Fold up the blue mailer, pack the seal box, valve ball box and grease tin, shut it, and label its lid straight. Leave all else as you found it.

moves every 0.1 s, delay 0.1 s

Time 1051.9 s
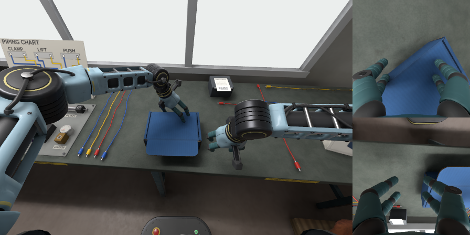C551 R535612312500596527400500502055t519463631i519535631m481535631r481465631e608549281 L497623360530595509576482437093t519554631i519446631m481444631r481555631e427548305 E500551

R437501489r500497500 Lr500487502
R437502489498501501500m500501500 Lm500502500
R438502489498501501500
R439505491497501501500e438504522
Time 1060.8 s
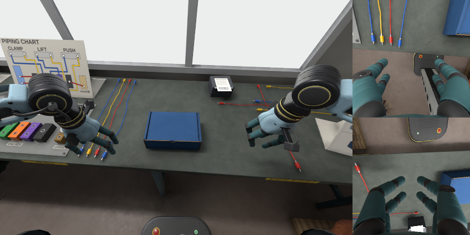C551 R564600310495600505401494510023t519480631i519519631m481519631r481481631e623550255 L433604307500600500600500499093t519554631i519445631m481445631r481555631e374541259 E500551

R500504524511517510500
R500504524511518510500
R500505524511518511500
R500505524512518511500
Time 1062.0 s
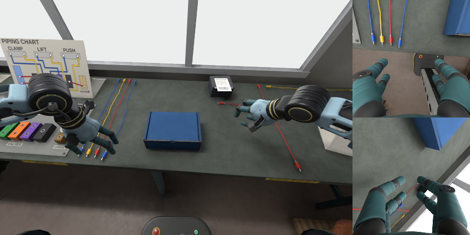C551 R563606340480581554439446558023t519480631i519519631m481519631r481481631e623554252 L433604307500600500600500499093t519554631i519445631m481445631r481555631e374541259 E500551

R499505524512518511500
R499505524512518511500
R498505524511518510500
R498505524511518510500
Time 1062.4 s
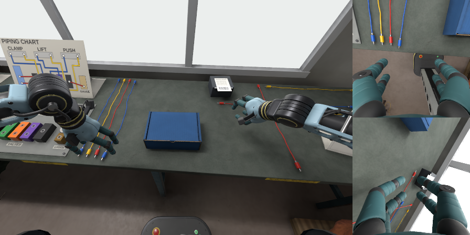C551 R563608349483572567457433561023t519480631i519519631m481519631r481481631e622555256 L433604307500600500600500499093t519554631i519445631m481445631r481555631e374541259 E500551

R498505525511518510500
R498505524511518510500
R498505525511517510500
R499507529511516509500
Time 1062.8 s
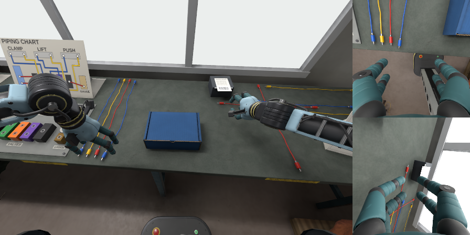C551 R563610360492559580483420558023t519480631i519519631m481519631r481481631e619558263 L433604307500600500600500499093t519554631i519445631m481445631r481555631e374541259 E500551

R499509535511513507500
R500514544511508505500e479516530
R500516548511504502500
R500512535
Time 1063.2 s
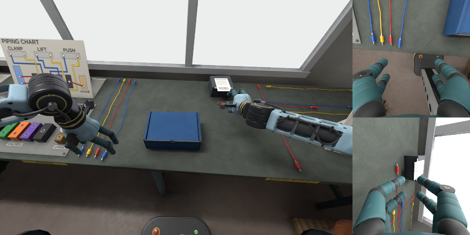C551 R563613373501548588500412548023t519480631i519519631m481519631r481481631e614564272 L433604307500600500600500499093t519554631i519445631m481445631r481555631e374541259 E500551

R500506516504501500500
hold
R500498499501500500500
hold
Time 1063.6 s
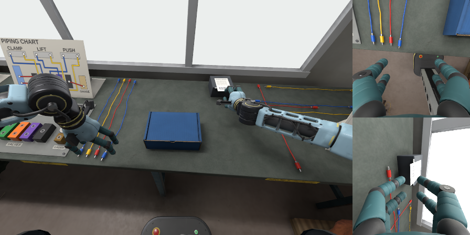C551 R563617381502543590501410543023t519480631i519519631m481519631r481481631e609567277 L433604307500600500600500499093t519554631i519446631m481445631r481555631e374541259 E500551

R500501502501500500500
R501508510507500500500
R501515519514500500500
R501520525518499500500
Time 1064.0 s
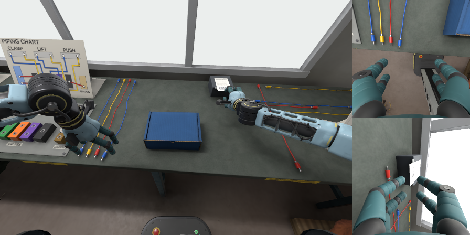C551 R563617383502540592501408540023t519480631i519519631m481519631r481481631e608569278 L433604307500600500600500499093t519554631i519445631m481445631r481555631e374541259 E500551

R500521526518499500500
R500517524514499500500
R500510522
R500504521504500500500e480507513
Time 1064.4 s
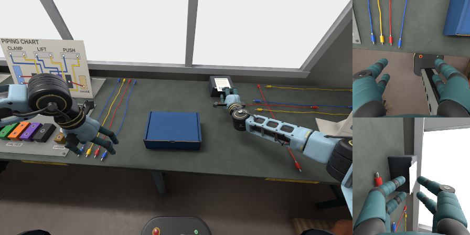C551 R563624393501520598501402520023t519480631i519519631m481519631r481481631e600580281 L433604307500600500600500499093t519554631i519445631m481445631r481555631e374541259 E500551

R500501520e482502514
R500500514
hold
hold
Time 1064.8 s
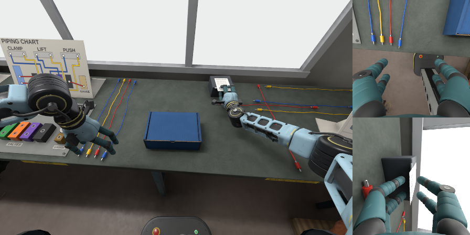C551 R563625401501517599500401517023t519480631i519519631m481519631r481481631e594581285 L433604307500600500600500499093t519554631i519446631m481445631r481555631e374541259 E500551

R501498499
hold
hold
hold
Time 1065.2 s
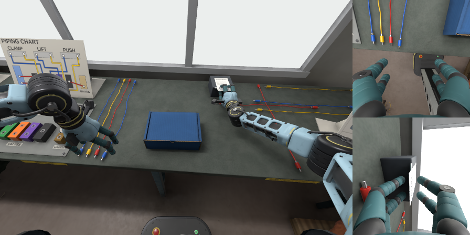C551 R563625401501517599500401517023t519480631i519519631m481519631r481481631e594581285 L433604307500600500600500499093t519554631i519445631m481445631r481555631e374541259 E500551

Rt500505500i500495500m500495500r500504500
hold
Rt500505500r500504500
Rt500505500i500495500m500495500r500504500
Rt500505500i500495500m500495500r500504500
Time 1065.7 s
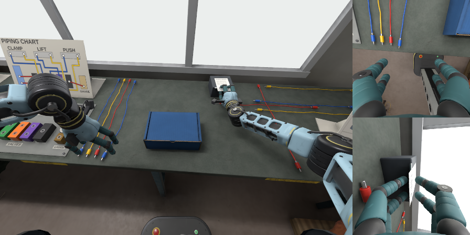C551 R563625401501517599500401517013t519486631i519515631m481515631r481485631e594581285 L433604307500600500600500499093t519554631i519445631m481445631r481555631e374541259 E500551

Rt500505500m500495500r500504500
Rt500505500i500495500m500495500r500504500
Rt500505500i500495500m500495500r500504500
Rt500505500i500495500m500495500r500504500
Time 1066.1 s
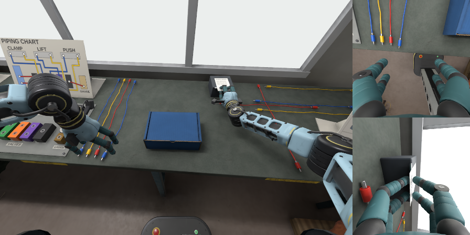C551 R563625401501517599500401517002t519492631i519510631m481509631r481489631e594581285 L433604307500600500600500499093t519554631i519445631m481445631r481555631e374541259 E500551

Ri500495500m500496500r500504500
Rt500501500i500500499m500500499r500504501
Rt500507497i500491496m500491496r500507497
Rt500518490i500475485m500475485r500523486
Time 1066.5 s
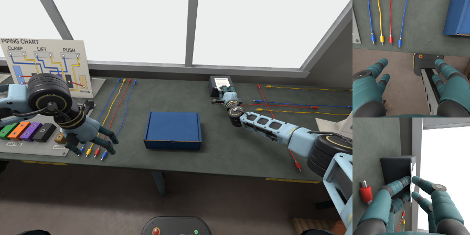C551 R563625401501517599500401517000t519494632i519508632m481508631r481493632e594581286 L433604307500600500600500499093t519554631i519445631m481445631r481555631e374541259 E500551

Rt500527481i500462471m500462470r500535472
R500496498t500529478i500460466m500459465r500537468
R500491496t500528479m500460466r500536469
R500485495t500528480i500461467
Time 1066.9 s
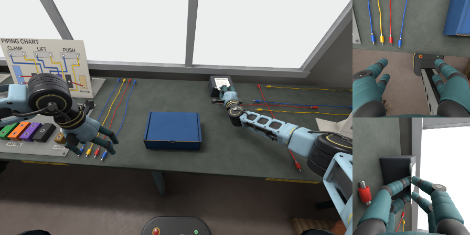C551 R563625401501517599500401517000t519496630i519506630m481505630r481495630e594581285 L433604307500600500600500499093t519554631i519446631m481445631r481555631e374541259 E500551

R500478494t500527481
R501474493
R500469492
R500464488
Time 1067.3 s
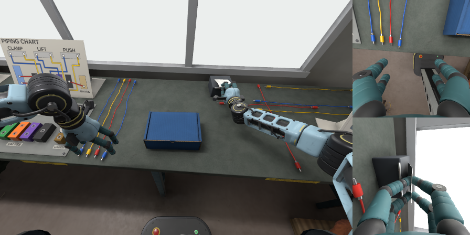C551 R563618399501517598500401517000t519496630i519506630m481505630r481495630e598578284 L433604307500600500600500499093t519554631i519445631m481445631r481555631e374541259 E500551

R500459483e520478491
R500463483
R500477489
hold
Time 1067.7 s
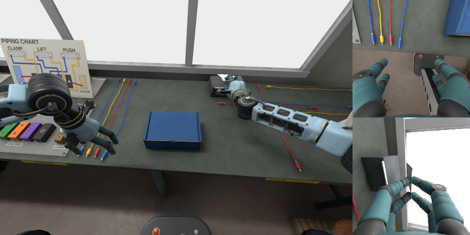C551 R563603394501517598501401517000t519496630i519506630m481505630r481495630e605571281 L433604307500600500600500499093t519554631i519445631m481445631r481555631e374541259 E500551

hold
hold
hold
R483500485 L513501517t500489500i500512500m500511500r500488500
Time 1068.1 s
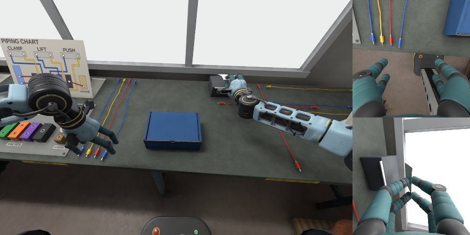C551 R563602394501517599500401517000t519496630i519506630m481505630r481495630e606570280 L433604307500600500600500499093t519554631i519445631m481445631r481555631e374541259 E500551

R466501472 L525502535501501500500
R454502465 L534503548t500489500i500512500m500511500r500488500
R452502464e490508507 L537503551t500489500i500511500m500511500r500488500
R451501462e487509509 L538503550501501499500t500489500i500512500m500511500r500488500
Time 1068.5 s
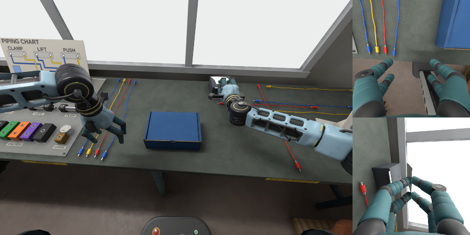C551 R551603384501517598500402517000t519496630i519506630m481505630r481495630e605572280 L442605319499600499600501498069t519543631i519457631m481456631r481543631e381536271 E500551

R451500461e484510511 L540503549t500489500i500512500m500511500r500488500
R451500462e480513512 L541503548501501499500t500489500i500512500m500512500r500489500
R451501462e476515513 L542504547t500495500i500505500m500510500r500495500
R450501462500501500500e472517514 L543505546t500496500i500505500m500505500r500495500
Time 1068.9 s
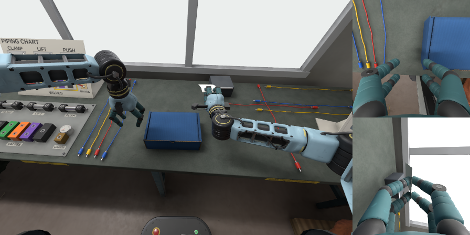C551 R533603371501517598500402517000t519496630i519506630m481505630r481495630e600575283 L456607338500600499600500497042t519529632i519470631m481469632r481530631e397533289 E500551

R450501462e468518514 L540505543t500496499i500505499m500504499r500495499
R450501462e465518514 L528503529t500490498i500513497m500511497r500487497
R451501462e462518512 Lt500499500i500501500m500502500r500499500
R451500461e459518511 L503499502
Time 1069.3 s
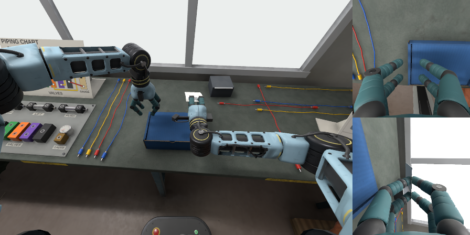C551 R515604357502518598501402518000t519496630i519506630m481505630r481495630e589582288 L469608351500600498600500497027t519522630i519478630m481477630r481522630e414536299 E500551

R451500461t500526482r500536468e456518508 Lm500496501
R456503462e458517505 L500499499t500502500
R464507463e463516501
R477511464e474515497
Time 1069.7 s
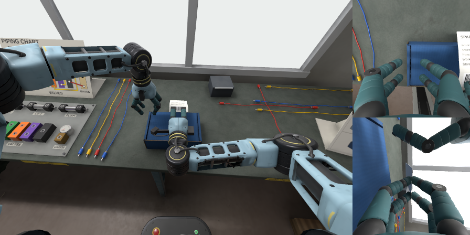C551 R498605344502517598500402517000t519496630i519506630m481505630r481495630e575588291 L469608352500600500600500497035t519526631i519475631m481474631r481526631e416536300 E500551

R488514466e484514494
R496511476
hold
hold
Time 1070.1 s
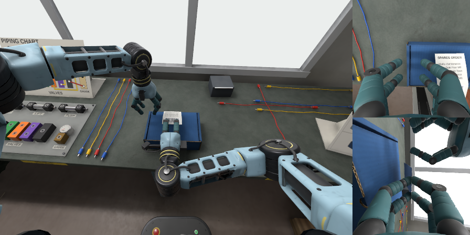C551 R493609333502517598501402517000t519496630i519506630m481505630r481495630e568593290 L469608352500600500600500497035t519526631i519474631m481474631r481526631e416536300 E500551

hold
hold
hold
R500503501500502500500
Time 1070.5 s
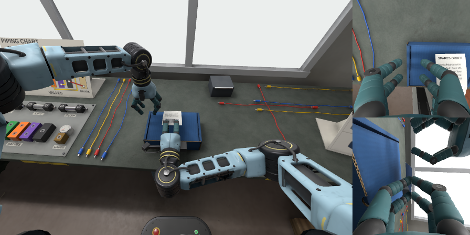C551 R493609333502517598501402517000t519496630i519506630m481505630r481495630e567593290 L469608352500600500600500497035t519526631i519474631m481474631r481526631e416536299 E500551

R500506502500503500500 L502499499
R500508502 L513501499
R500508500 L525502499
R501510498495500500500 L535503499
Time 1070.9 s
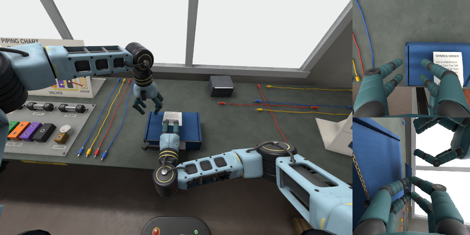C551 R494611334505517598501402517000t519496630i519506630m481505630r481495630e566594289 L472608352500600500600500497035t519526631i519474631m481474631r481526631e417536300 E500551

R501510497490500500500 L537503499
R501508496486500501500 L537504499
R500506496483500501500 L535505499
R499503497482500501500e502498501 L530510499
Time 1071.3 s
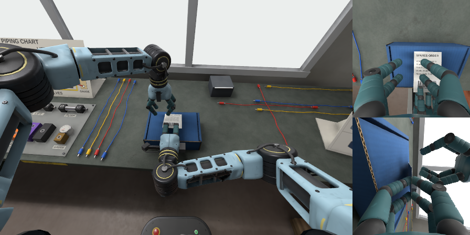C551 R493615333505530595501405530000t519496630i519506630m481505630r481495630e566595288 L485610352500600499600500497035t519526631i519474631m481474631r481526631e427538303 E500551

R499501498484499501500 L523516499
R500500499489499500500 L516522499
R500500499495500500500 L511525499
L506521499
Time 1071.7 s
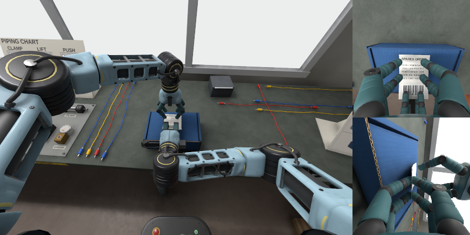C551 R493617333504546589502411546000t519496630i519506630m481505630r481495630e567595288 L493616352500600499600500497035t519526631i519474631m481474631r481526631e435542304 E500551

L502514499
L500508499
L500508498
hold
